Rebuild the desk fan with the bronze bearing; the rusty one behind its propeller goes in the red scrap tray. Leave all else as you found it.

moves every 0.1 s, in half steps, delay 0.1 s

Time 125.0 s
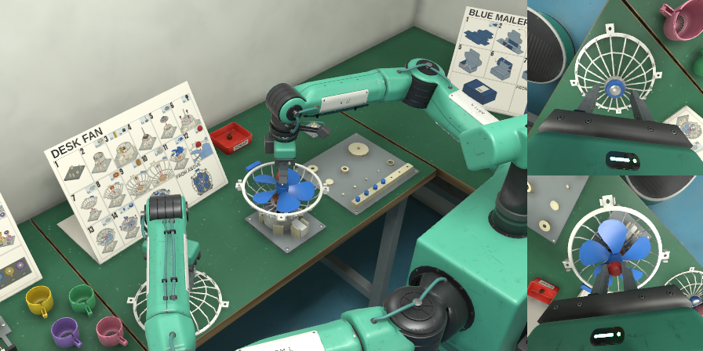C541 R515759545500600501502501400024e600714582 L456778478501600501405501531058e473732386

R504504500
R503504499
hold
R502502501
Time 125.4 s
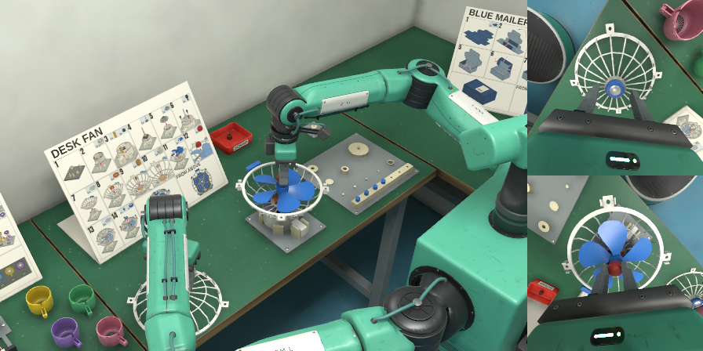C541 R515760545500600501502501400024e600715582 L456778478501600501405501531058e473732386

R502502501
R504502500
R504504500
R503506499
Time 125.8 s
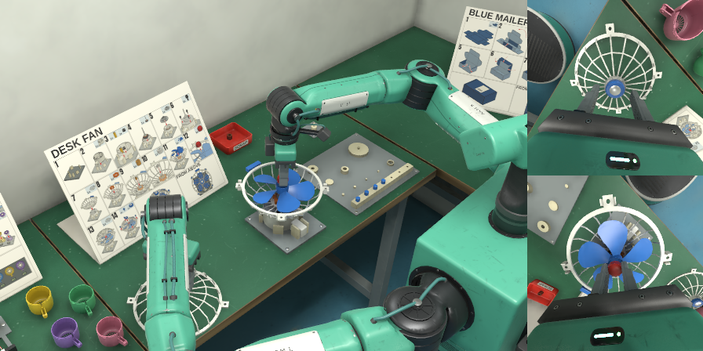C541 R516761545500600501502501400024e600715582 L456778478501600501405501531058e473732386

R502504501
R502502501
hold
hold
R503502499500550500500
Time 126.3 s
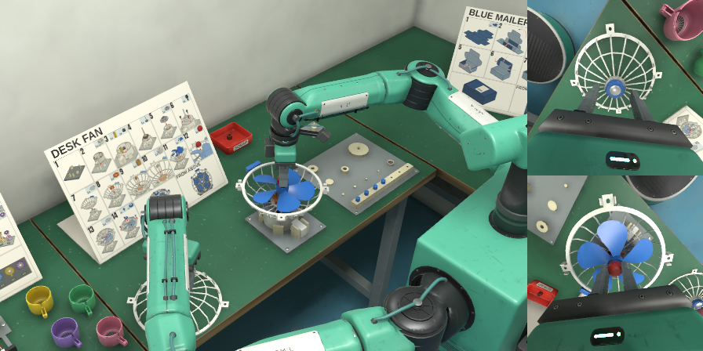C541 R515761545500600501502501400024e600716582 L456778478501600501405501531058e473732386

R503502499500600500500
R503502499499616502500e501488498
R502502501499616502500
R502502501500618500500
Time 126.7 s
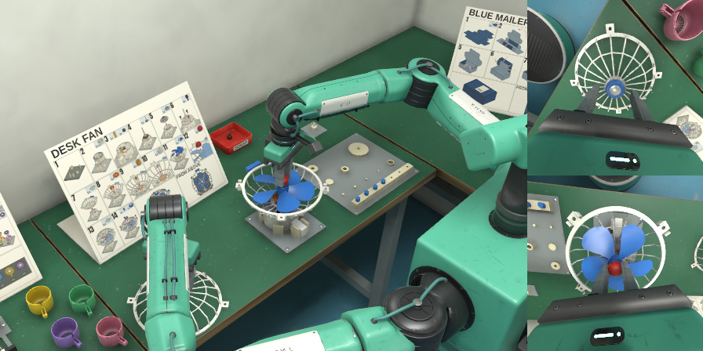C541 R516762545500600500437500422024e600714582 L456778478501600501405501531058e473732386

R502502501502618501500
R504502502502618501500
R504502502502620501500e502482496
R504502502502618501500
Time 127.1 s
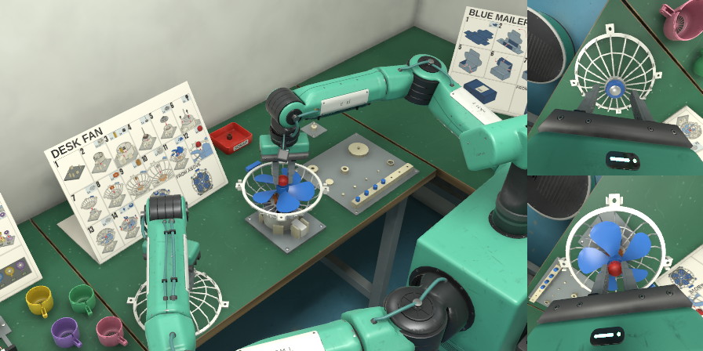C541 R515762544500600500400500500024e601711582 L456778478501600501405501531058e473732386

R504502502502618501500
R504502502502618501500
R504502502500618500500
R504502502501618498500e497478490
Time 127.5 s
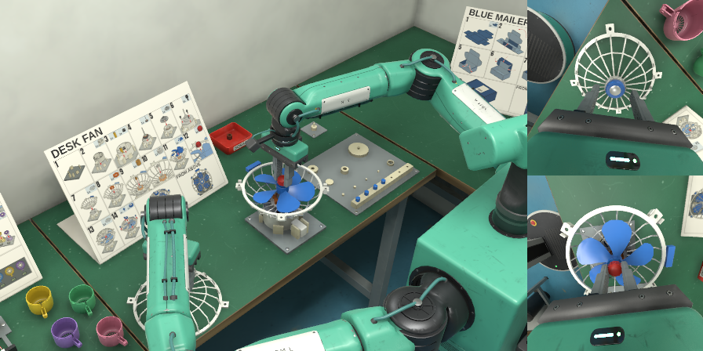C541 R515762544500600500438500579024e601707581 L456778478501600501405501531058e473732386

R504502502503618499500
R504502502503618499500
R504502502503616499500
R504502502501618498500
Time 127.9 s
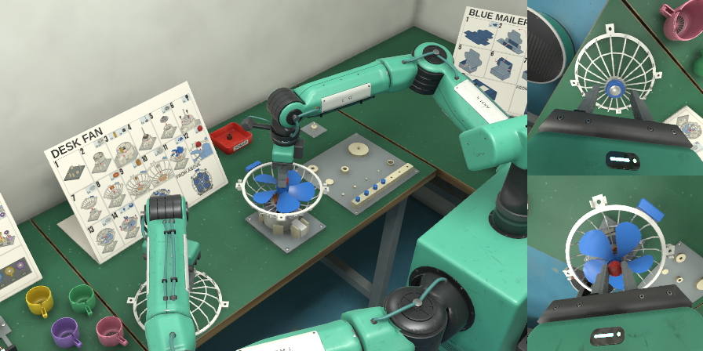C541 R515762544499600500522501597024e602702580 L456778478501600501405501531058e473732386

R506502502501618498500
R506502502503618499500e495472485
R506502500502618496500
R504502500502618496500
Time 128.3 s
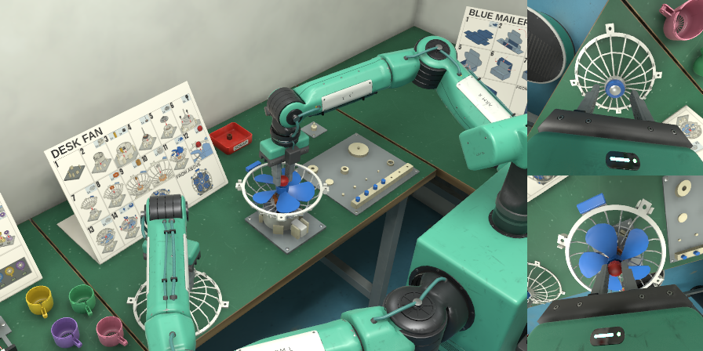C541 R515762545499600500590501543024e603697578 L456778478501600501405501531058e473732386

R504502500502618496500
R506504500501616498500
R506504500501608498500e494472478
R506502500499568497500
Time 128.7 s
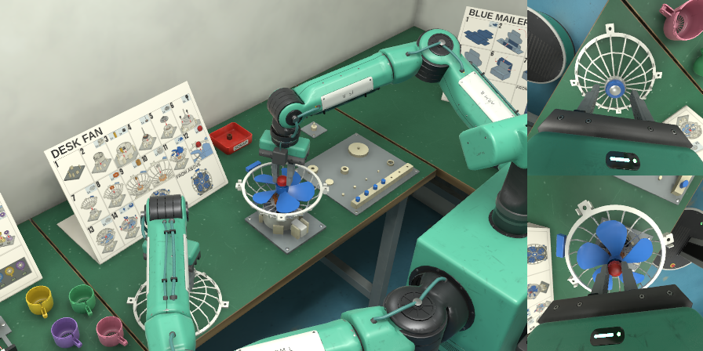C541 R515762545499600500591501458024e603691575 L456778478501600501405501531058e473732386

R504502500499516497510
R504502500501454498500
R504502500501406498500
R503498499499386497500
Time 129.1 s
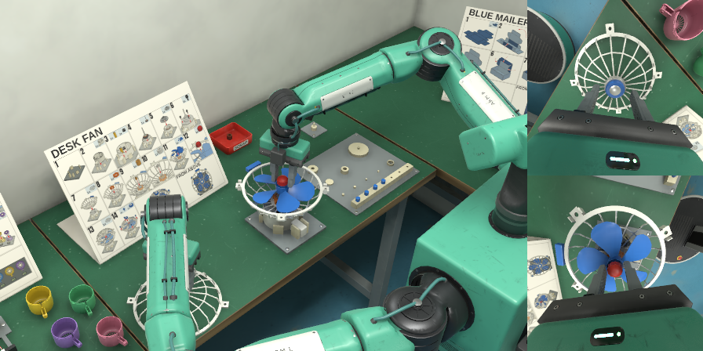C541 R516762545500600501593501464034e603689574 L456778478501600501405501531058e473732386

R502498501498384499500
R502498501499384502500
R504498500499384502500
R504498500500384500500
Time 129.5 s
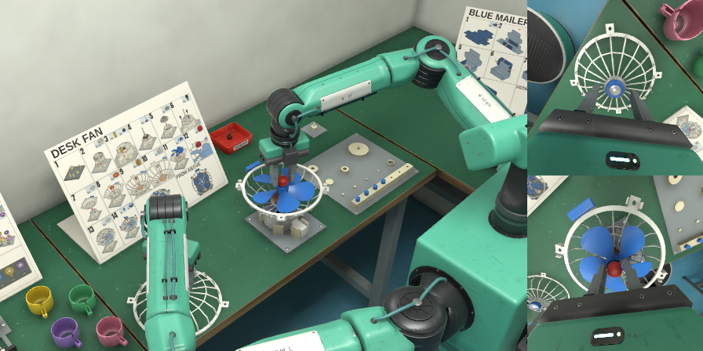C541 R515762545500600500587500549034e602697577 L456778478501600501405501531058e473732386

R503500499500382500500e493522506
R502498501500384500500
R503498499500384500500
R503498499499382502500
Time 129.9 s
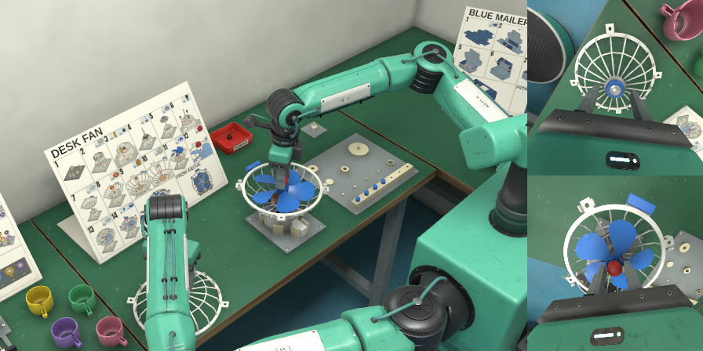C541 R515762545500600500516500599034e602701579 L456778478501600501405501531058e473732386

R502498501499382502500
R504498502500384500500
R504500500500384500500
R503498499500384500500
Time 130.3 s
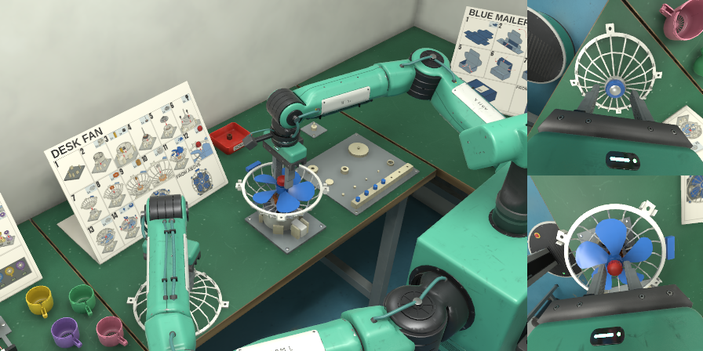C541 R516762545500600500433500574034e601707581 L456778478501600501405501531058e473732386

R502498501500384500500e494516500
R503498499500382500500
R503498499500384500500
R502498501500384500500
